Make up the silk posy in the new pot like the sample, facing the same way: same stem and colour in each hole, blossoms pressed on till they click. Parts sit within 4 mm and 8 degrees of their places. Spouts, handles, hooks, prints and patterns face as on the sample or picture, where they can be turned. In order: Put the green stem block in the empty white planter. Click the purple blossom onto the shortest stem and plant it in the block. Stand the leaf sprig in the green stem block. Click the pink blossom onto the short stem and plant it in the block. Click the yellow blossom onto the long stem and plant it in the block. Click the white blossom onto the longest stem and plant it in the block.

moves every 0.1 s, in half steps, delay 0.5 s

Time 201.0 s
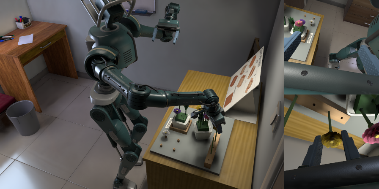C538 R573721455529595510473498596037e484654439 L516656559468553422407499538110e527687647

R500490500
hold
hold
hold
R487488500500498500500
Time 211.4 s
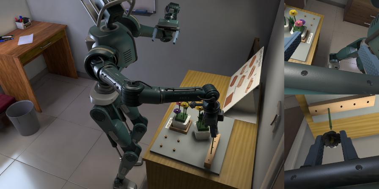C538 R564709437519598494538498593032e479647437 L516656559468553422407499538110e527687647

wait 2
R502508501499500502490
R503516502
R502520501
R500518500
R498518499
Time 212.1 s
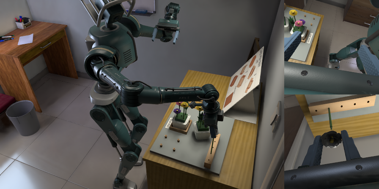C538 R563709437519598494538498593037e479647436 L516656559468553422407499538110e527687647

R498520499500500503500
R498522499
R494532498499500504500
R492540497
R491548496500500507500
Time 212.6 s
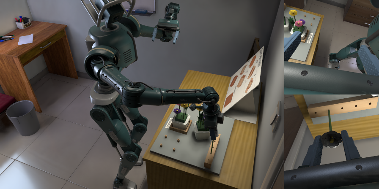C538 R564713437518598494538499593037e480649437 L516656559468553422407499538110e527687647

R492550494501500508500
R492548494e509506504
R494536495502500507500e503502502
R497524498502500504500
R498508499503500502500
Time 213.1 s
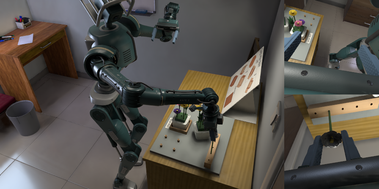C538 R564715437518598493538500593037e480650437 L516656560468553422407500538110e527687647

R500494500502500501500
R502476501
R500458503
R499454502
R500460500
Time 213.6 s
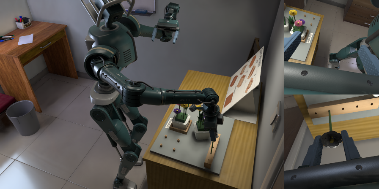C538 R564714437518598493538500593037e480649437 L516656560468553422407499538110e527687647

R500470500503500500500
R500480500
R500492500
hold
hold
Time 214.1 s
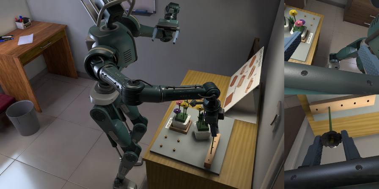C538 R564706437518598493538500593037e480647437 L516656560468553422407499538110e527687647

R500500500
R500498500
R499484502
R497464508
R490442520e492470501
R482426534
R474424548500498500500
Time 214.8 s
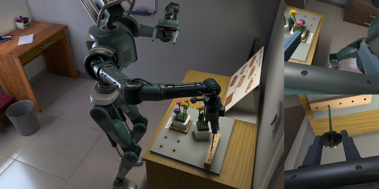C538 R564703437518598494538499593037e479645437 L516656559468553422407499538110e527687647

R468428561
R465436569499498502500
R463442572499496502500
R460450575
R459454580502498501500e491472506
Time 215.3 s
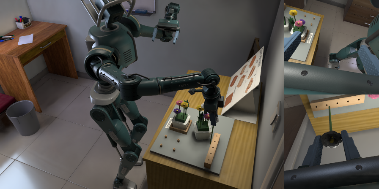C538 R562691442518598494538499593037e477640437 L516656559468553422407499538110e527687647

R458458581e494470508
R457464583500496500500e497470510
R457470586
R457476586
R463488575502498501500
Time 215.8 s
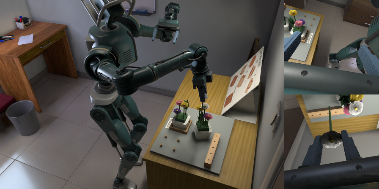C538 R552673460518598493535500594037e473633437 L516656560468553422407499538110e527687647

R468504561502496501500
R482524537
R493540515
R499550502
R500550500
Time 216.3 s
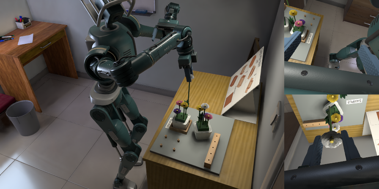C538 R541664481518598493533500594037e473625440 L516656559468553422407499538110e527687647

R500544500e499512494
R501536498
R500520500
R500506500
hold
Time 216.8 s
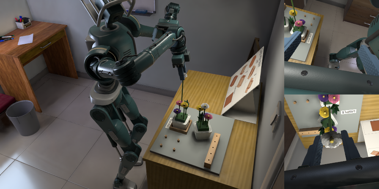C538 R535671492518598494531500595037e475626441 L516656559468553422407499538110e527687647

hold
hold
hold
hold
R500508500501500498509
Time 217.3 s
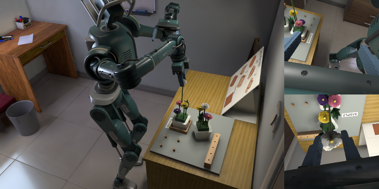C538 R535679492518598494532500595037e476629440 L516656559468553422407499538110e527687647

R500516500
R500528500
R500538500
R500544500
R500542500
R500532500
R500522500500500500509
R500516500
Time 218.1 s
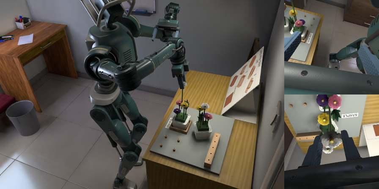C538 R535683492519598494532499595037e476630439 L516656559468553422407499538110e527687647

R500516500
R500514500
R500516500e502498501
R500520500
R500524500
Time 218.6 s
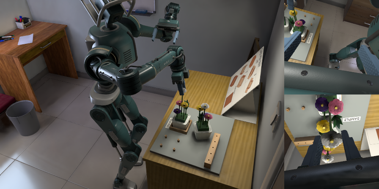C538 R535692492518598494532499595037e477634438 L516656559468553422407499538110e527687647

R500528500
R500526500
R500520500
R500514500
R500506500
